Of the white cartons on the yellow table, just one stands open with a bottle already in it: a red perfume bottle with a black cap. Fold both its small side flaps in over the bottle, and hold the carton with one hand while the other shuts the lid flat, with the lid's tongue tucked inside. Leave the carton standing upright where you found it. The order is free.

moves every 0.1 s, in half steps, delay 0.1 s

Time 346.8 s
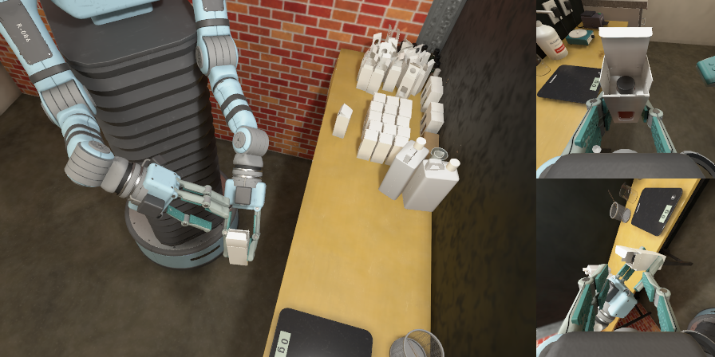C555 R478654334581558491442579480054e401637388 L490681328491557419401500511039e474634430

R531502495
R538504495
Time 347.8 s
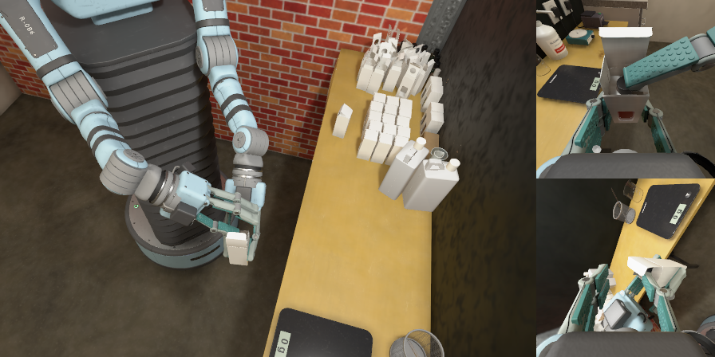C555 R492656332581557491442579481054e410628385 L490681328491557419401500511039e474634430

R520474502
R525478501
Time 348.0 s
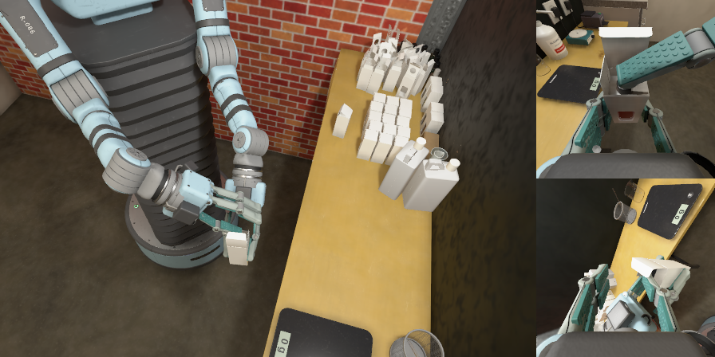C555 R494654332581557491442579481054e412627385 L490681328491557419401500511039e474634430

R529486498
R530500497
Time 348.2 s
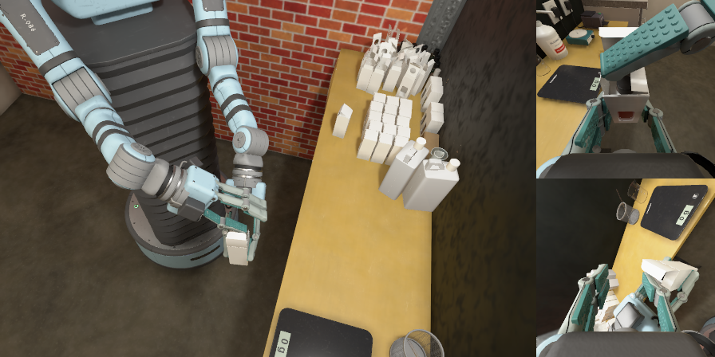C555 R498652332581557491442579481054e414624384 L490681328491557418401500511039e474634430

R525512496
R510516499
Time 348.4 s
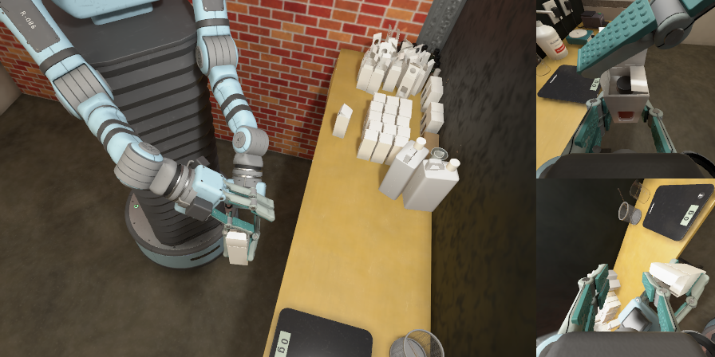C555 R501653331581558491442579481054e416622383 L490681328491557419401500511039e474634430

R496512500
R481510500
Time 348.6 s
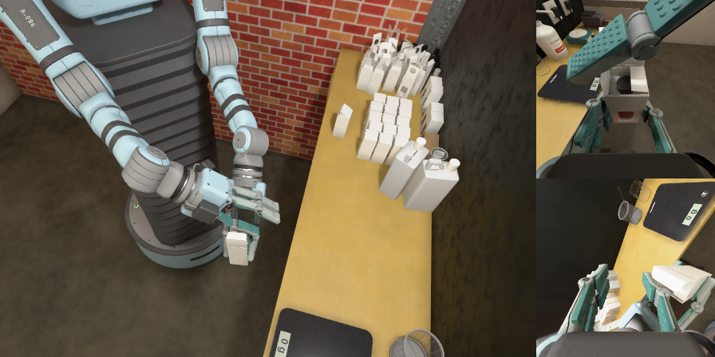C555 R501654331581557491442579481054e416622383 L490681328491557419401500511039e474634430

R474508501
R474510501
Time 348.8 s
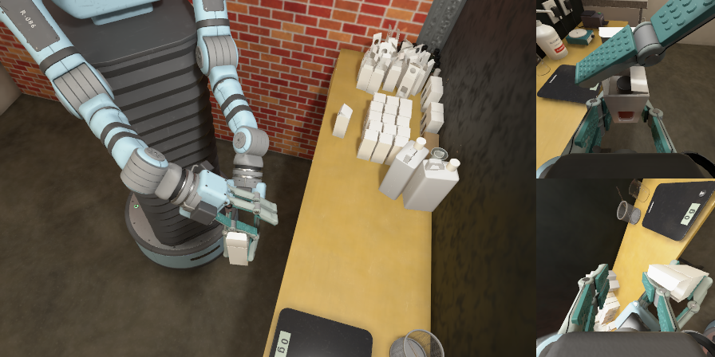C555 R499655331581557491442579481054e414624384 L490681328491557419401500511039e474634430

R478508501
R486506501
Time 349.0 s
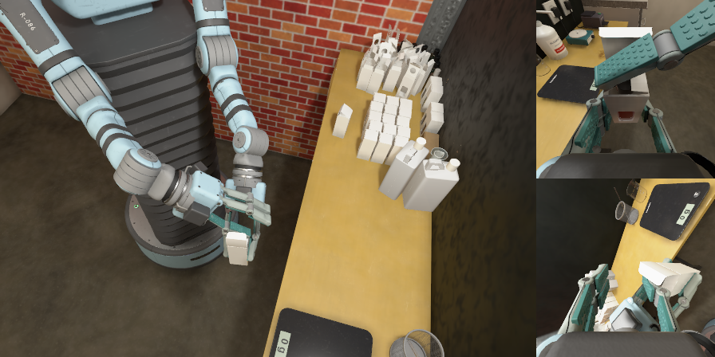C555 R496657331581557491442579481054e412626384 L490681328491557418401500511039e474634430

R492498502
R492484505
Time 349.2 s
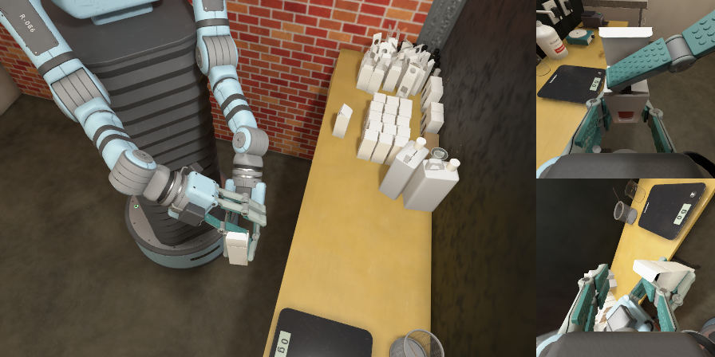C555 R495656331581557491442579481054e412627385 L490681328491557419401500511039e474634430

R493468508
R495458504
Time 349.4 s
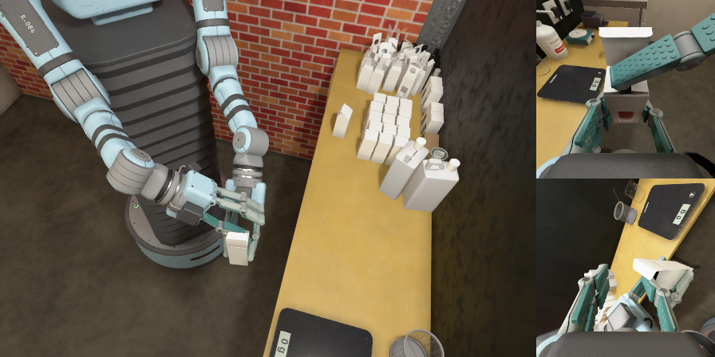C555 R494654332581557491442579481054e411628386 L490681328491557419401500511039e474634430

R498458499
R502466489
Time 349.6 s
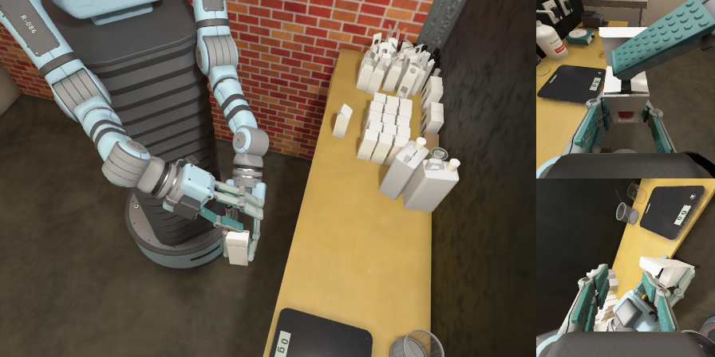C555 R493649332581557491442579481054e412627385 L490681328491557418401500511039e474634430

R501478482
R500492477
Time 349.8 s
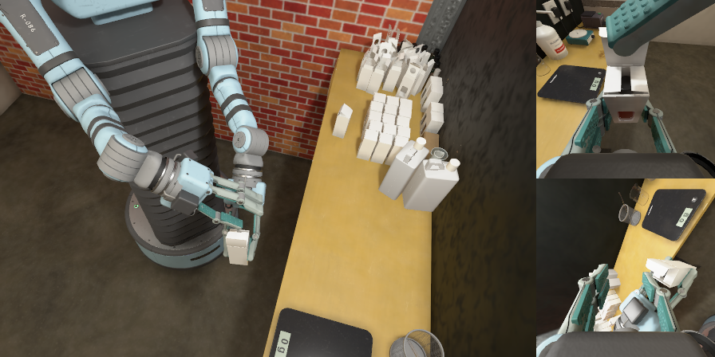C555 R494646330581558491442579481054e412625383 L490681328491557418401500511039e474634430

R500500477
R499506486
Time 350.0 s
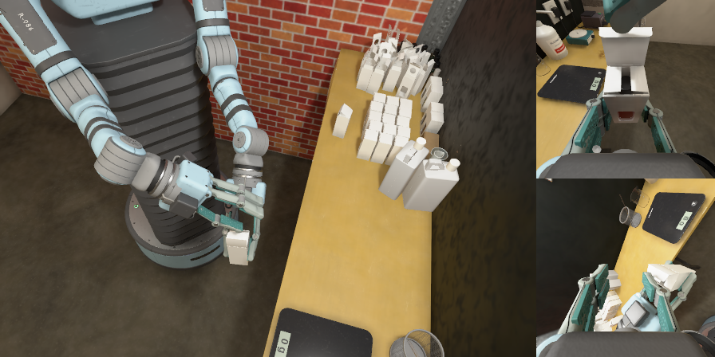C555 R494646327581557491442579481054e412623381 L490681328491557419401500511039e474634430

R499512495
R498510499
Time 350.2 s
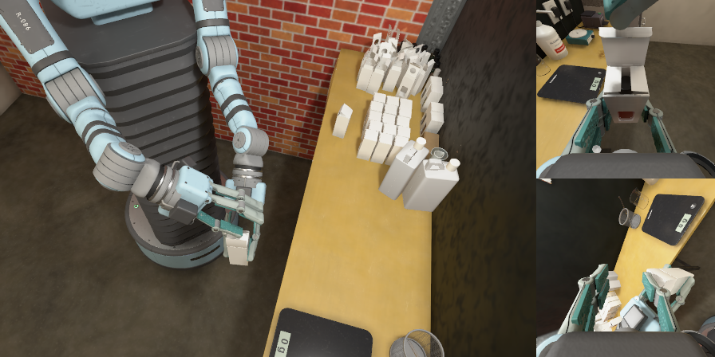C555 R494648327581557491442579481054e412623380 L490681328491557419401500511039e474634430

R499508502
hold
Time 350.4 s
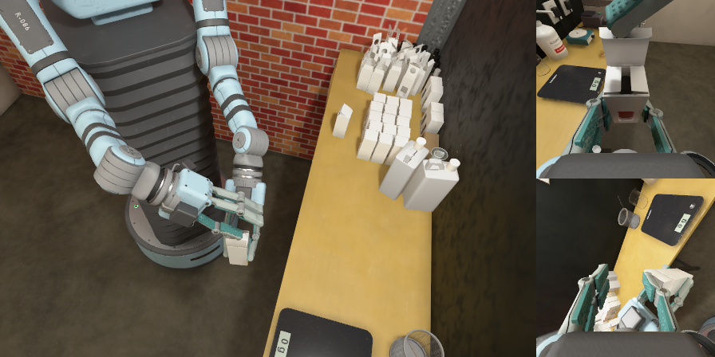C555 R494648327581557491442579481054e412623380 L490681328491557419401500511039e474634430

R500500500
R498492499
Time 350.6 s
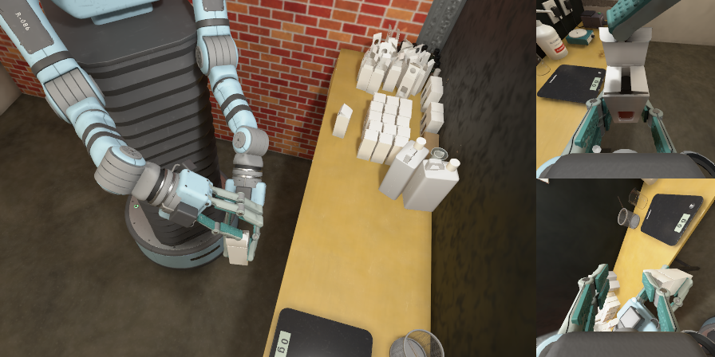C555 R494649327581557491442579481054e412623380 L490681328491557419401500511039e474634430

R498486496
R497486485
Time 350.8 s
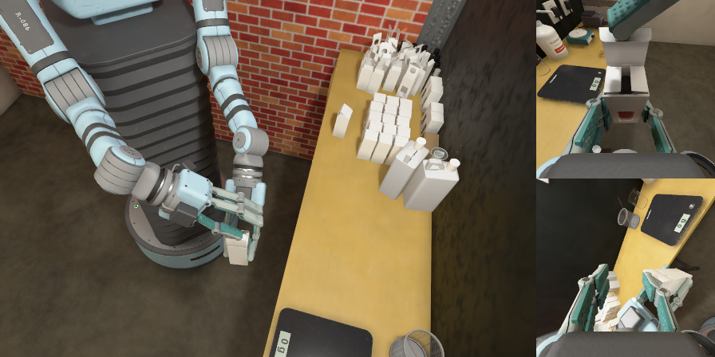C555 R493647326581557491442579481054e412623380 L490681328491557419401500511039e474634430

R497492473
R497504477
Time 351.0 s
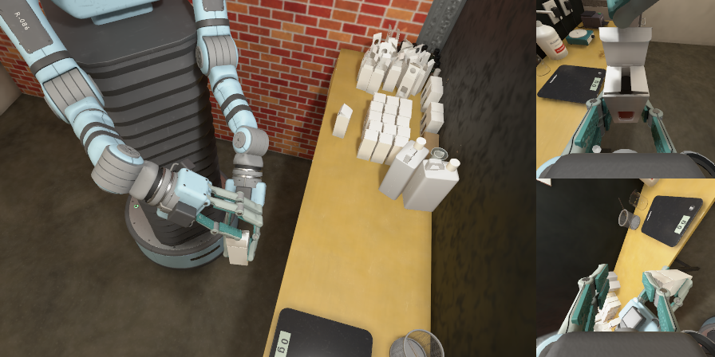C555 R493646324581557491442579481054e412620377 L490681328491557418401500511039e474634430

R498516487
R500516504
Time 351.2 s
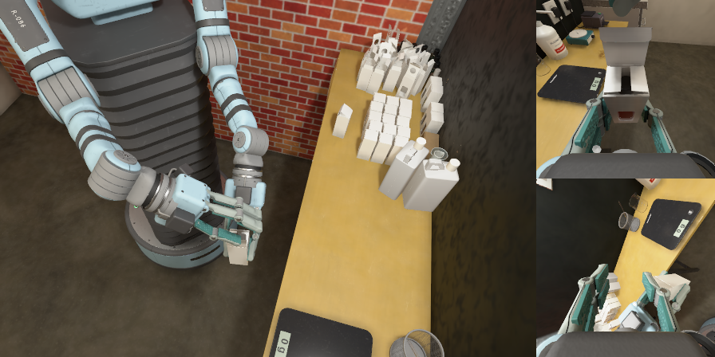C555 R493647322581557491442579481054e411619376 L490681328491557419401500511039e474634430

R502510520
R503508527
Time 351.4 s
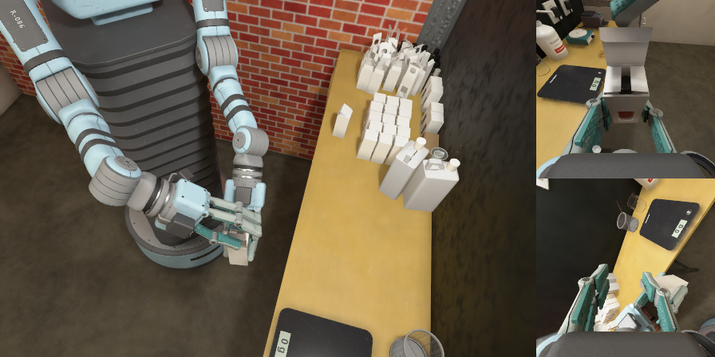C555 R493649324581557491442579481054e411621378 L490681328491557419401500511039e474634430

R503510527
R503512523
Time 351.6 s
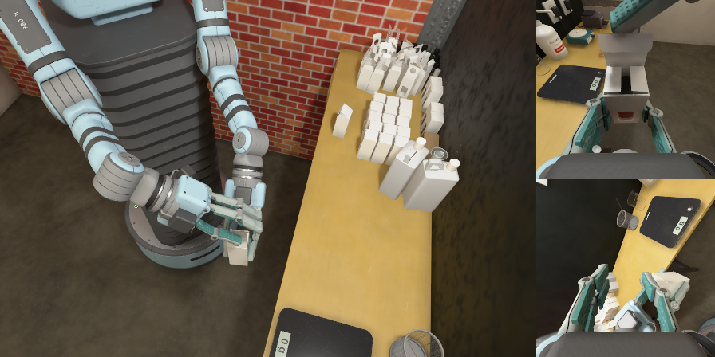C555 R493650326581557491442579481054e411624380 L490681328491557418401500511039e474634430

R501512517
R500514512
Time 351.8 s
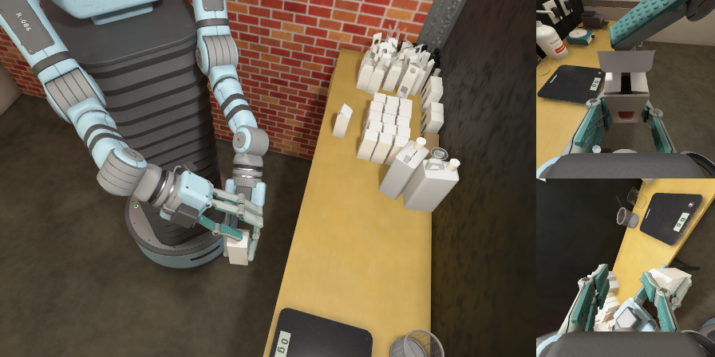C555 R494651328581557491442579481054e411625382 L490681328491557418401500511039e474634430

R501512510
R500510507
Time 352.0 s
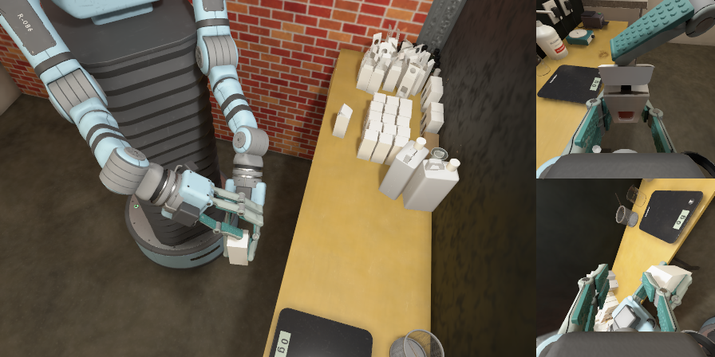C555 R494653329581557491442579481054e411626383 L490681328491557419401500511039e474634430

R501508505
R501508503
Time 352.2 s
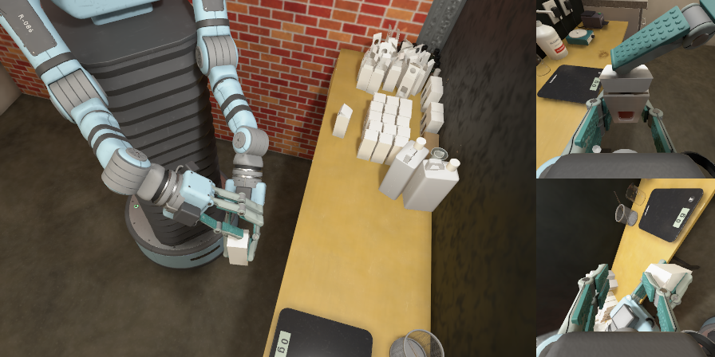C555 R494654330581557491442579481054e411626383 L490681328491557418401500511039e474634430

R501506503
hold
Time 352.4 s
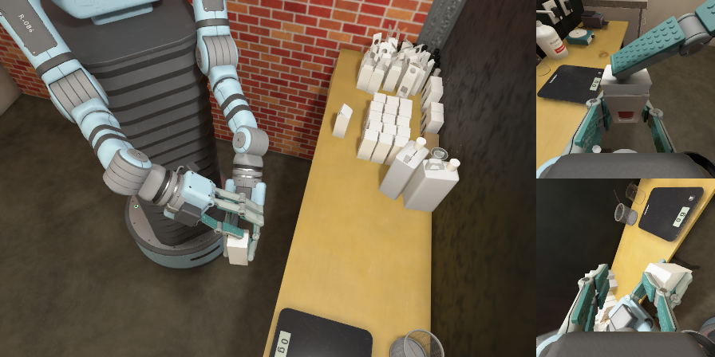C555 R494655330581557491442579481054e411626384 L490681328491557419401500511039e474634430

hold
hold
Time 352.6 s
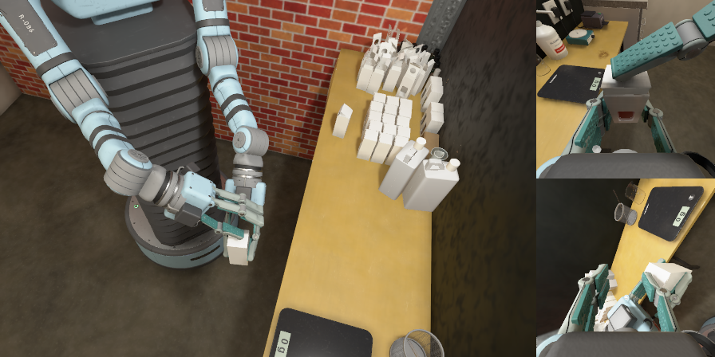C555 R494655330581557491442579481054e411627384 L490681328491557418401500511039e474634430

hold
hold
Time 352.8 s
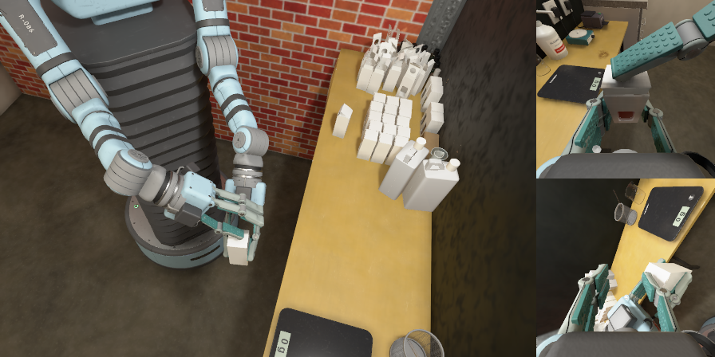C555 R494655330581557491442579481054e411627384 L490681328491557418401500511039e474634430

R498504499
R499508497
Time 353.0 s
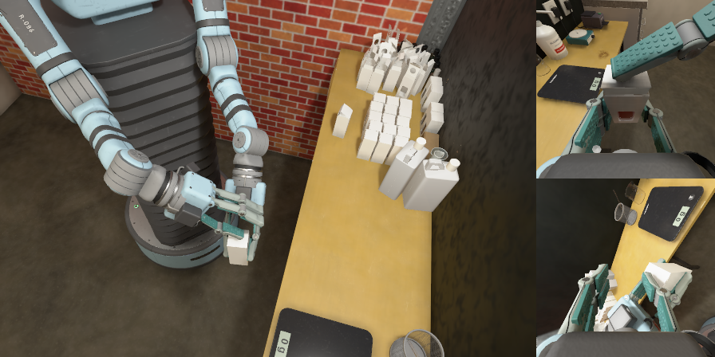C555 R494655330581557491442579481054e411627384 L490681328491557419401500511039e474634430

R499508497
R498506499
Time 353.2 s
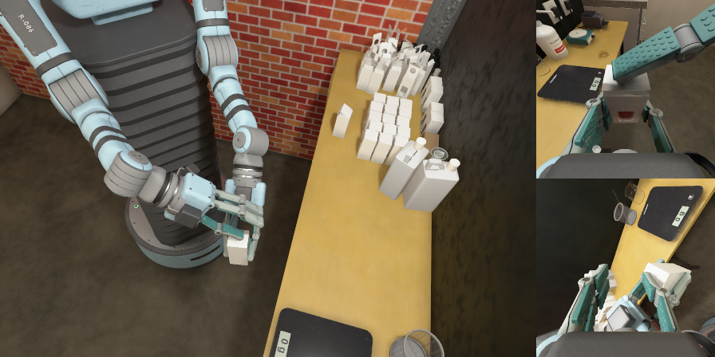C555 R494656330581557491442579481054e411626383 L490681328491557419401500511039e474634430

R498504499
R497500501
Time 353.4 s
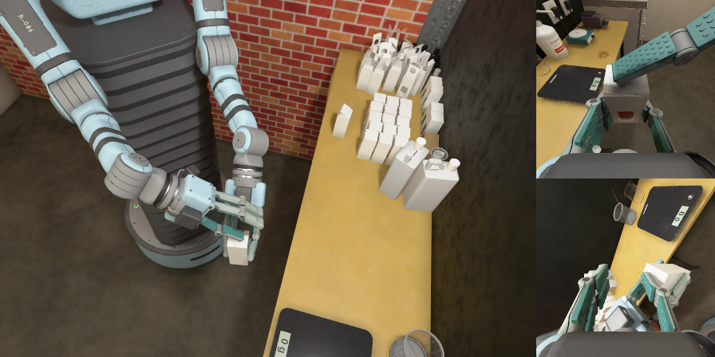C555 R494657330581557491442579481054e411626383 L490681328491557419401500511039e474634430

R492490502
R483480506
